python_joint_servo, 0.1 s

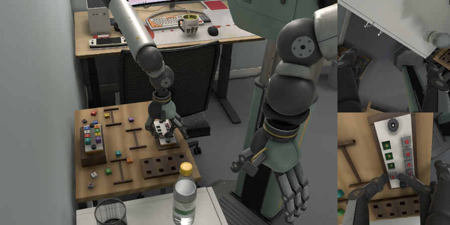R joints 69 39 -110 114 -66 -28 16, 358 -170 853, 0 0 -100, -83 56 0, 17, tips 0 -19 145, 23 83 143, 0 16 146, -23 82 143. L joints -51 133 38 114 -61 15 -120, 484 309 1095, 0 0 -100, 0 -100 0, 126, tips 0 76 145, 23 -74 147, 0 -74 147, -23 -74 147. Torso joints 871. Camera 935 525 1629, -53 -60 -60, -76 65 1
right.servo_j([1.208, 0.681, -1.916, 1.993, -1.146, -0.489, 0.284])
right.gripper.move(0.017)
right.move_thumb(0.000, -0.019, 0.145)
right.move_index(0.023, 0.083, 0.143)
right.move_middle(0.000, 0.016, 0.146)
right.move_ring(-0.023, 0.082, 0.143)
left.servo_j([-0.882, 2.327, 0.669, 1.994, -1.061, 0.269, -2.103])
left.gripper.move(0.126)
left.move_thumb(0.000, 0.076, 0.145)
left.move_index(0.023, -0.074, 0.147)
left.move_middle(0.000, -0.074, 0.147)
left.move_ring(-0.023, -0.074, 0.147)
torso.move(0.871)

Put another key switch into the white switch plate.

right.servo_j([1.223, 0.681, -1.922, 2.006, -1.152, -0.482, 0.298])
right.gripper.move(0.018)
right.move_thumb(0.000, -0.018, 0.145)
right.move_index(0.023, 0.082, 0.143)
right.move_middle(0.000, 0.017, 0.146)
